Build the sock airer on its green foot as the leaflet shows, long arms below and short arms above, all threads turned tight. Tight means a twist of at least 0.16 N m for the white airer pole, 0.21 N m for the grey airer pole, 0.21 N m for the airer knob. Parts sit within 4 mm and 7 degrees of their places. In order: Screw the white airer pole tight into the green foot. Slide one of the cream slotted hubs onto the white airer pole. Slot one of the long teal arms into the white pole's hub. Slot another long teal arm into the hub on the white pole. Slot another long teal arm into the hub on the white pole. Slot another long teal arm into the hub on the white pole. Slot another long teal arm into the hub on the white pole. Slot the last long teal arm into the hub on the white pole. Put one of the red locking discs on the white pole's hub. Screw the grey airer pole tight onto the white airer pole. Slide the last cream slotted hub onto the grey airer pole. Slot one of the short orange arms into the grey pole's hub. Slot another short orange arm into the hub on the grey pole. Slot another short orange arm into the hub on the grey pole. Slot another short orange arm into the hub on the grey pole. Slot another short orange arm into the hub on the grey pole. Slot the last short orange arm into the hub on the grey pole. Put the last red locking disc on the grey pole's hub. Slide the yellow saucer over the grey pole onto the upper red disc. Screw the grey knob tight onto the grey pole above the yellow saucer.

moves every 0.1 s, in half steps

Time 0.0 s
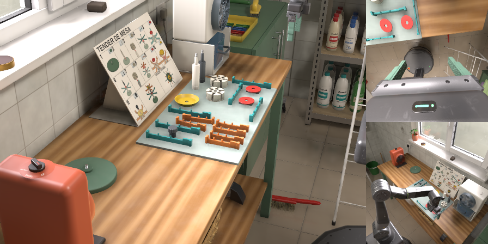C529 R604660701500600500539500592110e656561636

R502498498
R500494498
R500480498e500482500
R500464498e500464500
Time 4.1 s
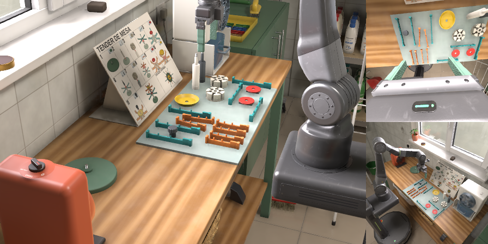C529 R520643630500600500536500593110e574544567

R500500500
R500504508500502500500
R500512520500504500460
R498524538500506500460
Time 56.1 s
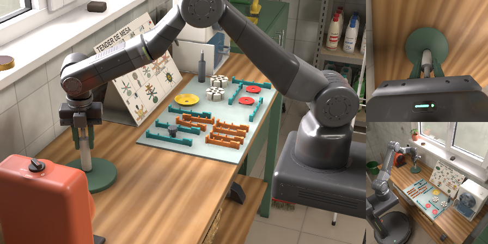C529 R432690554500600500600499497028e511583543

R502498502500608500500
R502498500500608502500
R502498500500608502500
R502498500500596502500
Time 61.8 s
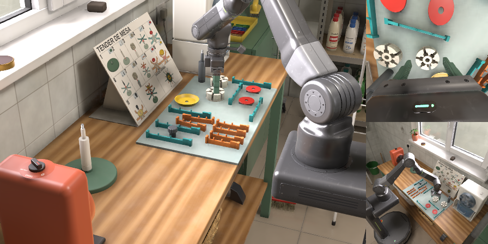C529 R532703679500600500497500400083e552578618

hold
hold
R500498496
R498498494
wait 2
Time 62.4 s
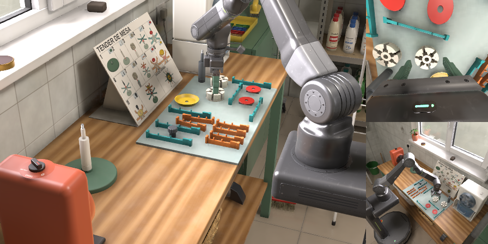C529 R531703679500600500497500400083e552578617

hold
R502506498
R502518498
R500526498
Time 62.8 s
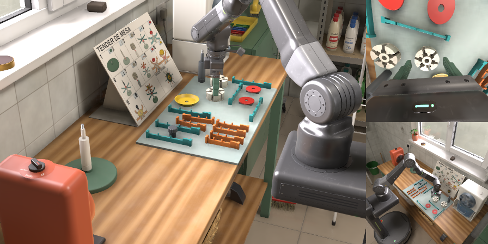C529 R531706679500600500497500400083e552579618

R500528498
R500524498
R502518498
R502510496
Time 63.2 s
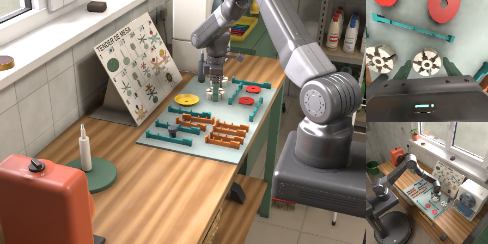C529 R531711679500600500497500400083e550582620

R502504496
R500500498
hold
R500498498500502502460
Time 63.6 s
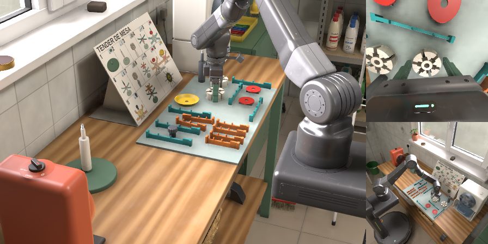C529 R531711679500600500497500400083e550583621

R502498498500502502460
R502498498500500500460
hold
R500498498502500500460
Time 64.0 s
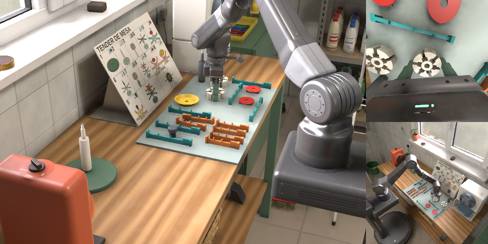C529 R531711679500600500496500400068e550583621

R502498498500500500490
R502498498500500500490
R500498498500500500490
hold
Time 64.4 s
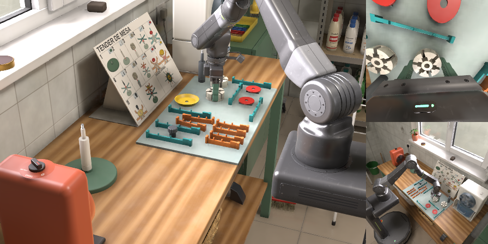C529 R531711679500600500496500400068e550583621

hold
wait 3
R502486498
R500470496
R496452490500498500500
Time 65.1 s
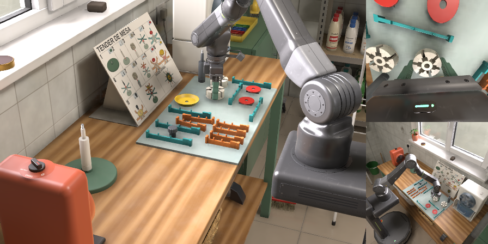C529 R531709679500600500496500400068e551581619

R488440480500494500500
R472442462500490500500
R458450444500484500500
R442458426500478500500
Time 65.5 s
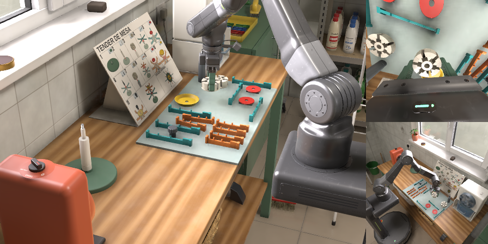C529 R525697671500600500504500400068e551573610

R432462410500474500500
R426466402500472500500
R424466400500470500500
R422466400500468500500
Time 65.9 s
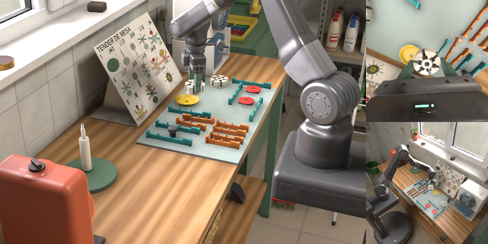C529 R509689651500600501525500403070e546565596

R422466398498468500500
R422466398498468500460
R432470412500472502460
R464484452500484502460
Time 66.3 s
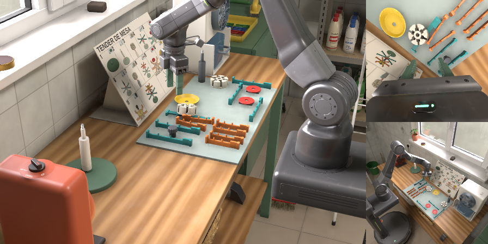C529 R493683630500600501547500412048e542561582

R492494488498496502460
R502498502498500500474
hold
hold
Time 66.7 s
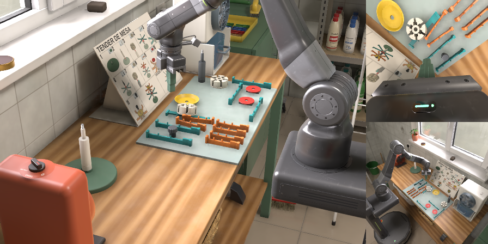C529 R492682629500600500549500413000e541561581

R506504504500494502500
R512512512498484504540
R520524524494470508540
R528534536492456510540
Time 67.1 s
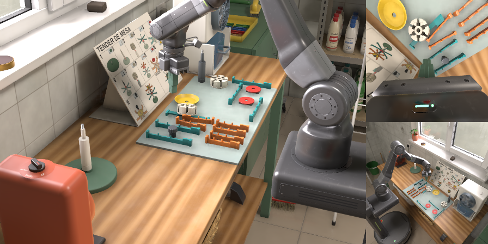C529 R494685632497600498559500419000e542562584

R538540548488444512540
R544542554484436514540
R544540548484438512540
R536536538488448508537
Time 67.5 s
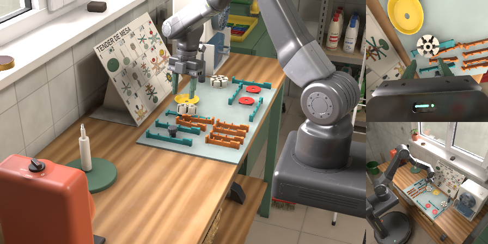C529 R502694643492598484588500453066e543569598

R526526526492464504500
R516516514494478502500
R508506504
R502500500500496500500
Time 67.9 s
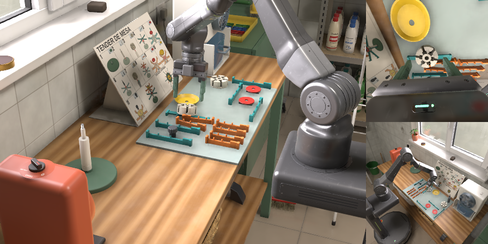C529 R506698647493597478595500470083e542573604

hold
hold
R500506496498502500500
R500512494496500502500
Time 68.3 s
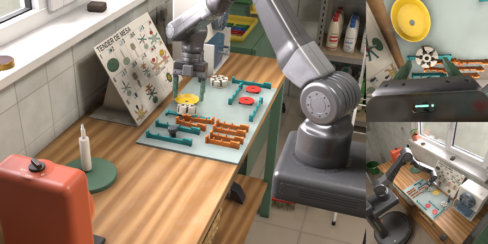C529 R506699647493597477596500471083e542574605

R500518494
R500522492
R498526490
R498526490
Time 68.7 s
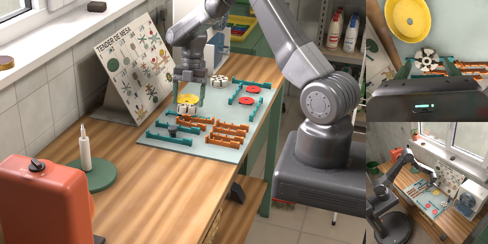C529 R505704645492597476596500471083e540577606

R500522492
R500516494
R500510494
R500506496
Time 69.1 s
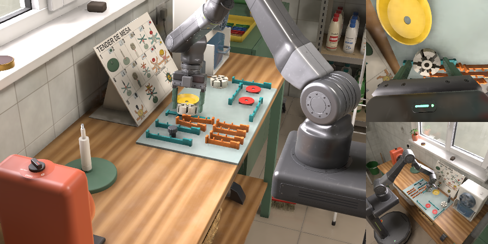C529 R505708644492597476596500471083e538579607

hold
hold
R500498498500500500460
R500498498500500500460
R502498498500500500460
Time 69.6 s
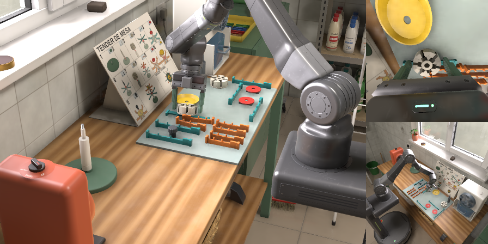C529 R505709644492597476596500471075e538579607

R502498498500500500460
R502498498500500500490
R500498498500500500490
R500498498500500500490
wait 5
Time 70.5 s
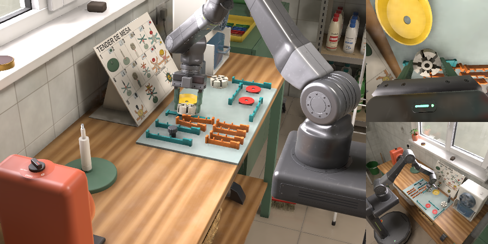C529 R505709644493597476596500471068e538579608

R502484496
R502468496
R502452498
R500442496
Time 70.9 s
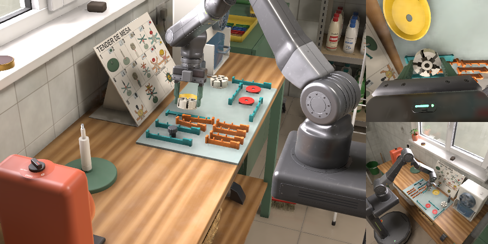C529 R505701644492597476596500471068e540576605

R492442488500498500500
R484450476502494500500
R470456460504486498500
R458458442504482498500
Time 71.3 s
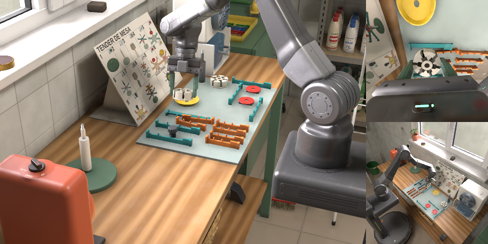C529 R500691638495597477598500478068e542569598

R442460424506476500500
R434460412506472500500
R428460404508470500500
R424458404508468500500
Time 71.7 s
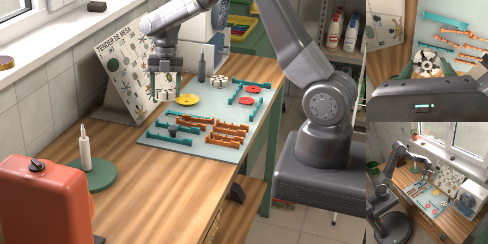C529 R485682619500598482600500499068e538564584

R424458402506468500500
R424460402506470500500
R424460404508472502500
R426460404508472502500
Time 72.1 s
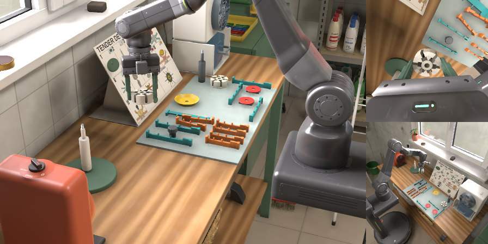C529 R468674598503599488598499522068e534563569

R424458404506472504500
R424460404506474504500
R424464404506474504500
R424470406506474504500
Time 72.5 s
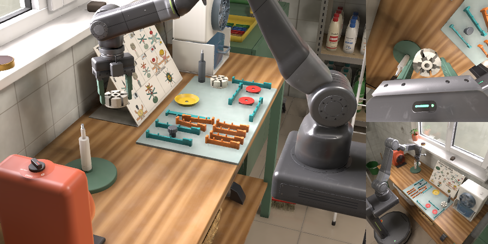C529 R451665577503600494591500542068e529564557

R426482408506478504500
R430492412506480504500
R440500424506482504500
R452504440504486504500
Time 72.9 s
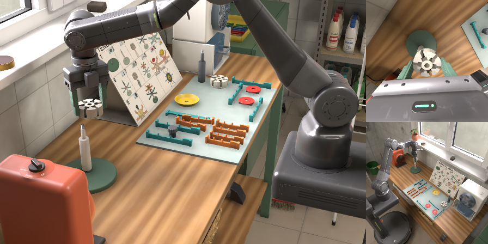C529 R436665559501600500584499554068e522571547

R468506460502490504500
R484508478
R496504492
R500500498
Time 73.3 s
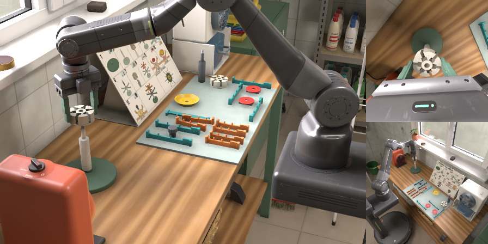C529 R432666554500600500582500557068e519574544

hold
R502498500500498500500
hold
R504498502500500500500
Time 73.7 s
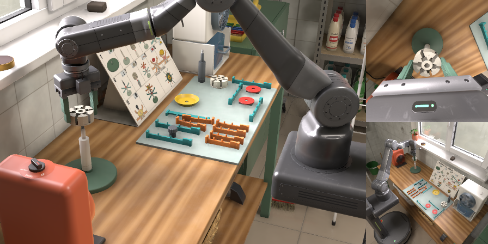C529 R432666554500600500582500558068e518574543

hold
R504500502
R504506502500498500500
R502510502
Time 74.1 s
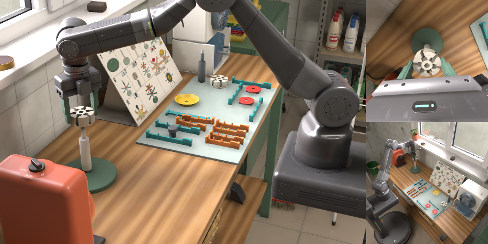C529 R432667554500600500581500558068e518574543

R502510502
R502508502
R504508502
R504508502
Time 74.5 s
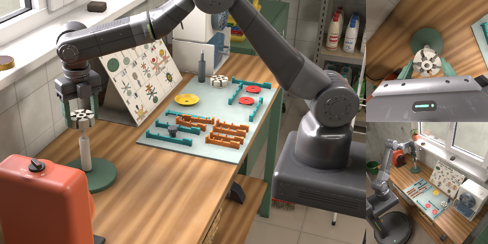C529 R432670554500600500581500558068e518575543

R504508500
R502508500
R502510500
R502510502
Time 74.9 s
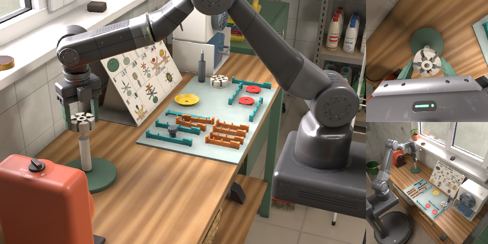C529 R432672554500600500581500558068e517576543

R502510502
R504508502
R504508502
R502508500
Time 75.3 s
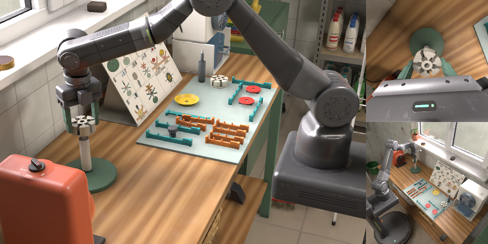C529 R432675554500600500581500558068e516577543

R502510500
R502510502
R502508502
R504508502
